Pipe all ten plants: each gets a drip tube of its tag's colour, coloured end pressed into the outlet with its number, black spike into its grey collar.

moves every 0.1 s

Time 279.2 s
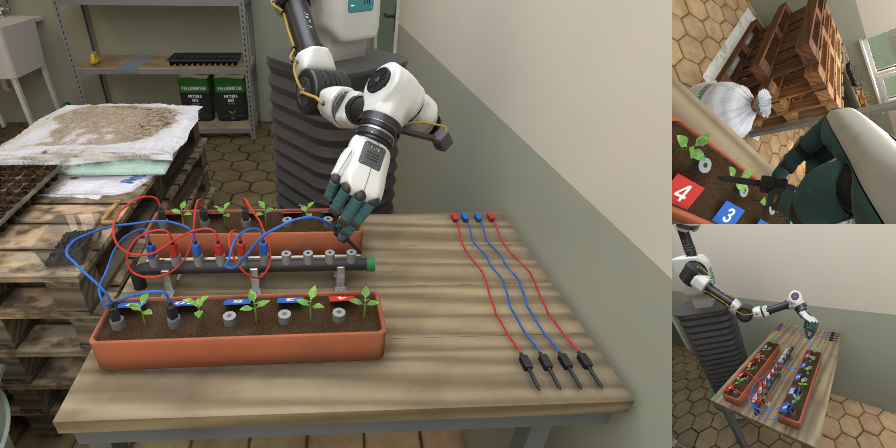C533 R502596390455589497494494400001t512535625i516556626m506546563r490543556l478542551e496572488

R450496492499495524500
R450497491499495525500
R451498491499495524500
R453500492499496523500
R455505493498496522500
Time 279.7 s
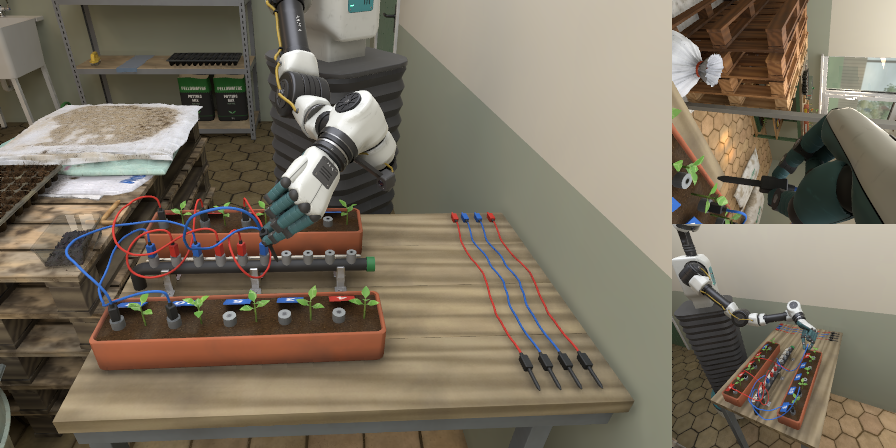C533 R475595384422562491506492400000t512535625i516556626m506546563r490543556l478542551e484574487

R463514494499495519500
R471525497500494515500t509536483
R483532499501493510500
R491536501501494506500
R496531502501495503500
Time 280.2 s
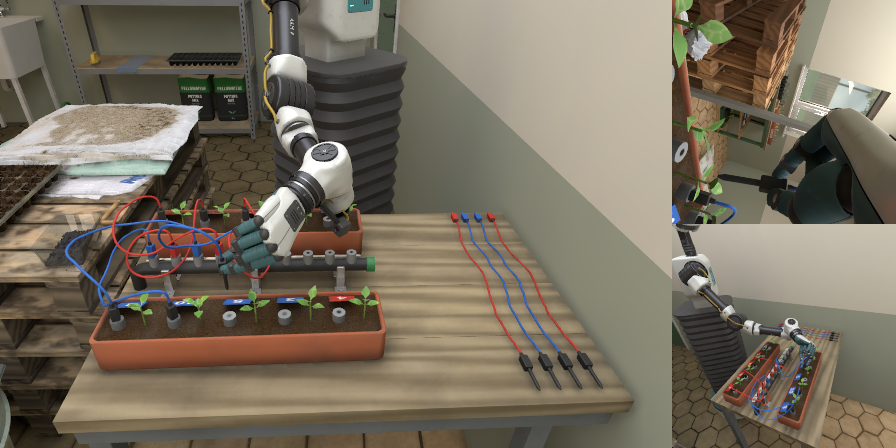C533 R461608382411542482517495402001t513535625i516556626m506546563r490543556l478542551e478577490

R499522502
R500512501
R500505501
hold
R500499502
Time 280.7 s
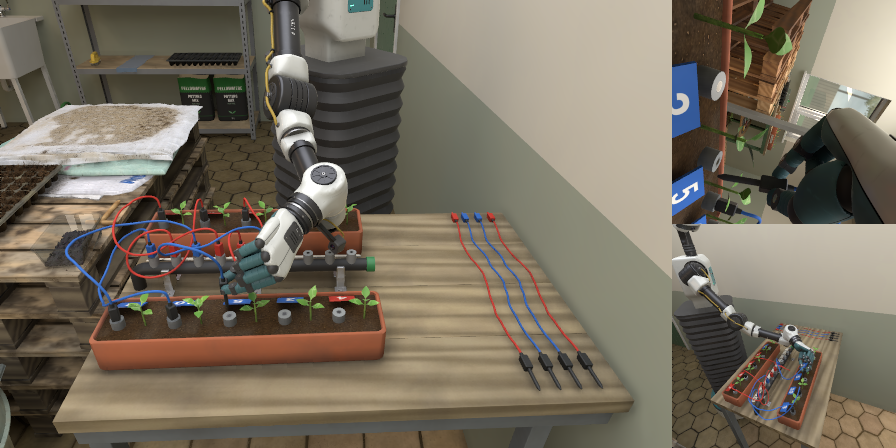C533 R461615381411541480519496402001t513535625i516556626m506546563r490543556l478542551e479577490

hold
hold
R501497501498500500500
R501497501496502500500
R502496500492504499500
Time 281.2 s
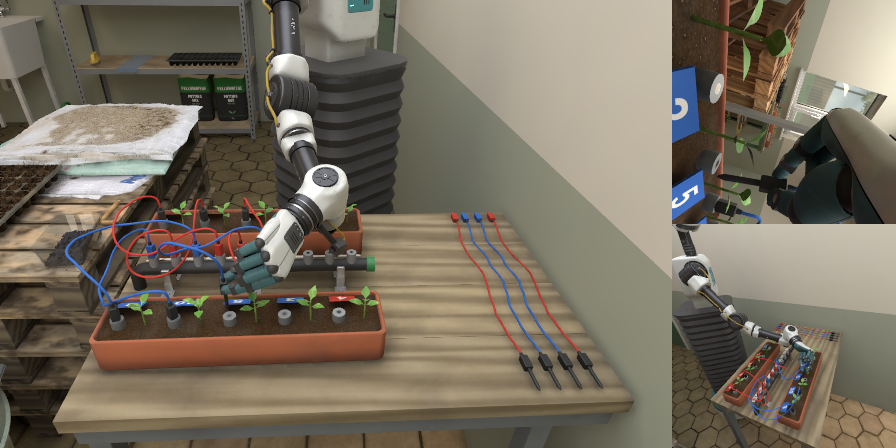C533 R461615381411541481518492402001t513535625i516556626m506546563r490543556l478542551e479577489

R502496500490505499500
R502496500491505499500
R501497500493504500500
R500497501496502500500
hold
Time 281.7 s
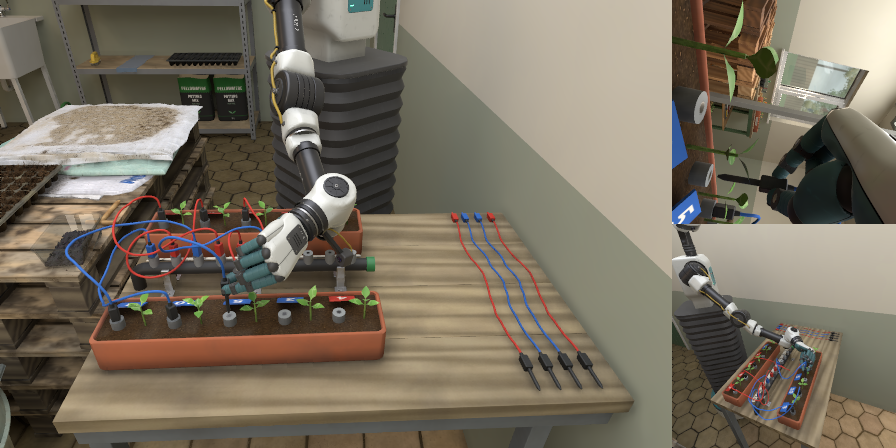C533 R462615380410540481511480403001t513535625i516556626m506546563r490543556l478542551e483574487

hold
hold
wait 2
R500501502499500500500
R499503502499500499500
R500505502
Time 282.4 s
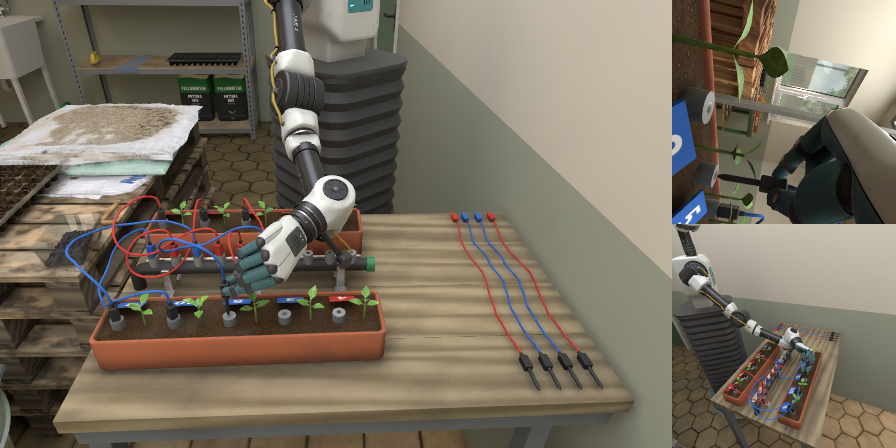C533 R461616381410540481511479403001t513535625i516556626m506546563r490543556l478542551e483573486

R500504502
hold
R500499502
hold
hold
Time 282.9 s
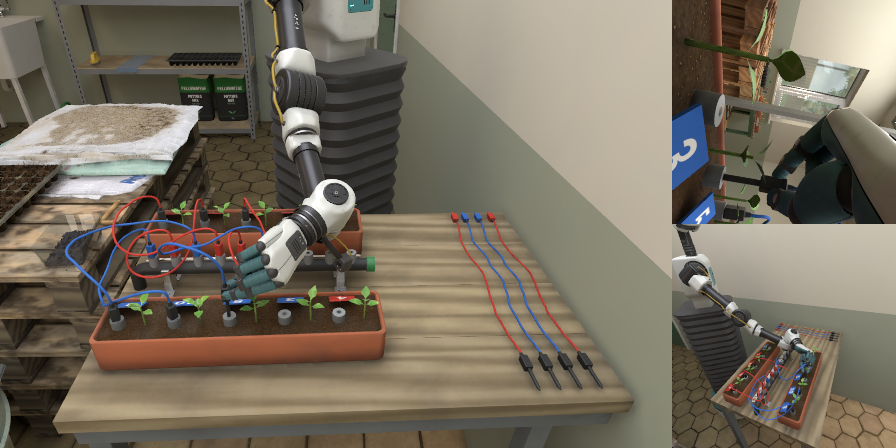C533 R461618381410540481511479403001t513535625i516556626m506546563r490543556l478542551e484572486

R500500502500499499500
R500503503500497498500
R499505503500496497500t509536482
R499505503500495497500
R499505503500495497500
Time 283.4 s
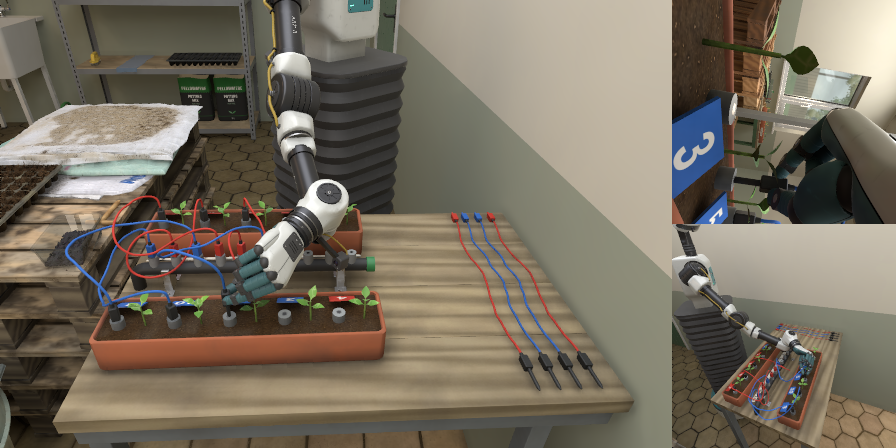C533 R461620381413544476516479404000t512536625i516556626m506546563r490543556l478542551e481575488

R500506503500496498500
R500507502501496497500
R500507502501496497500
hold
hold
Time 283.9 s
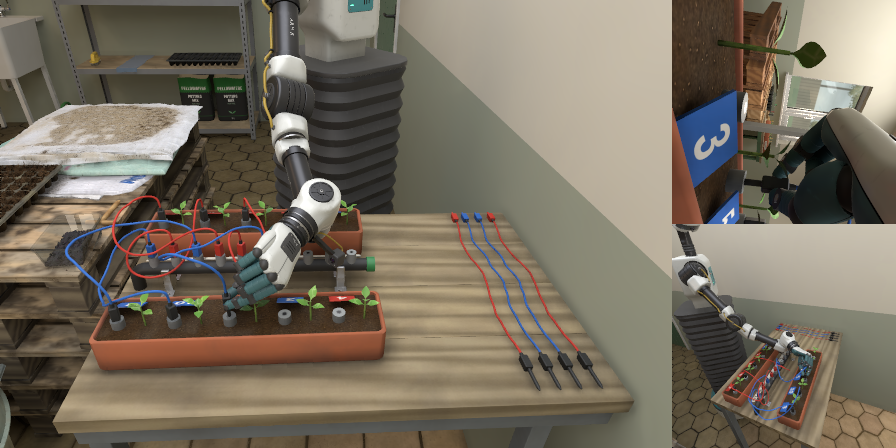C533 R461623381417547471521478405000t511536624i516557626m506546563r490543556l478542551e477578491

Rt512535483i507467482
hold
Rt509527489i505474488
R499500502501500498500t503510497i502491497
R499497501502500495500t500499500i500501500
R498496501504499488500t500497500i500503500
